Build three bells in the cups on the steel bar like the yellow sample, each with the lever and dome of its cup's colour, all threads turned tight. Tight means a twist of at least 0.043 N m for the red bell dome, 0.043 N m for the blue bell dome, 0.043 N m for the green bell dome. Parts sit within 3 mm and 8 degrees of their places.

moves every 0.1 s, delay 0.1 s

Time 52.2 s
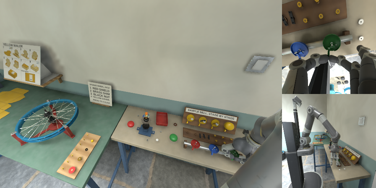C538 R628668316498600500585502447000t500486658i530595677m500509660r470594676e570533273

hold
R500499500t500503498m500496498
Rt500500499m500499500
R500498500t500498500m500502500
R500496500t500497500m500503500
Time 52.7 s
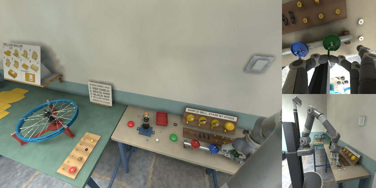C538 R628667316498600500585502447000t500486658i530595677m500509660r470594676e570532273

R502491500500502500500t500495500i500504498m500507500r500504498
R506488499500504500500t500494500i500516491m500509500r500516492
R516488497499511499500i500520488r500520489
R528490496499519498500i500519487m500504500r500519488
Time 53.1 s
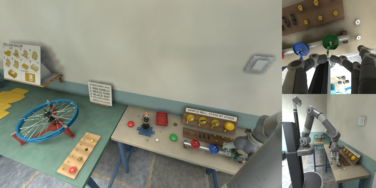C538 R629664316498600500583502444010t500482658i530600674m500515660r470600674e569532271

R539495496498527497500i500515489r500514490
R545501494497532497500i500510492r500510492
R545508494496531497500r500506495
R542514494496528497500i500503498r500503497
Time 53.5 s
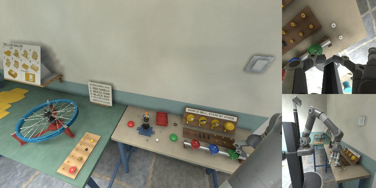C538 R647662314501600496551496414016t500479658i530623659m500519660r470622659e577537279

R532520496497521498500
R521522497498514498500
R510519499499507498500r500504497
R502513500500502499500
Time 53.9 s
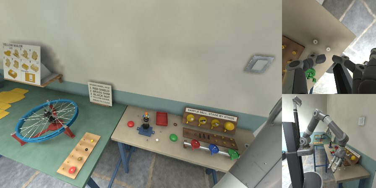C538 R659670312501600491524491403017t500479658i530625657m500519660r470622660e585544287

R500507500r500502498
R500503500
hold
hold
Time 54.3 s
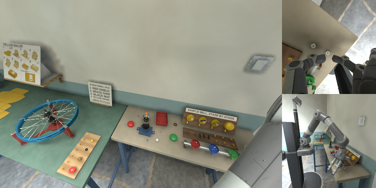C538 R660673312502600492523491403017t500479658i530625657m500519660r470625657e586545288

hold
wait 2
R499505499
R499510499
R500514500e507504501
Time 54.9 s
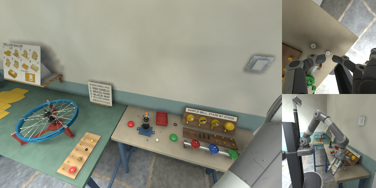C538 R659675312502600492524491403017t500479658i530625657m500519660r470625657e586545288

R500514500
R499510500
R499506500
hold
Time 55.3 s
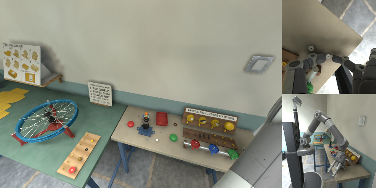C538 R659680312502600492524491403017t500479658i530625657m500519660r470625657e588547289

hold
hold
Rt500504500m500496500
Rt500505500m500495500
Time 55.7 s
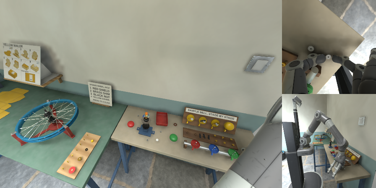C538 R659680312502600492524491403017t500479658i530625657m500519660r470625657e589547289

Rt500505500m500495500
Rt500504500m500495500
Rt500503500m500495500
Rt500499500m500498499
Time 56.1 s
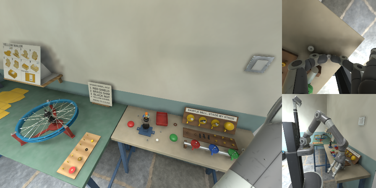C538 R659680312502600492524491403007t500484658i530625657m500514661r470625657e589547289

Rt500501498i500497503m500496497r500496503
R500501500i500493506m500495496r500493506
R500499500t500504498i500493506m500495497r500492506
R500493500i500492506m500495498r500492506
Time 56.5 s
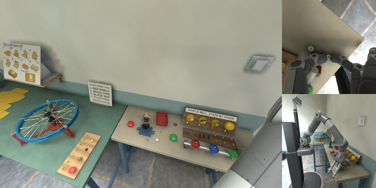C538 R659680312502600492524491403007t500483658i530620661m500513660r470620661e589547289

R499486500i500492506r500492506
R493477502500502500500i500492506r500492505
R486469505500505500500i500492505r500492505
R474469509500510500500i500495503r500492505
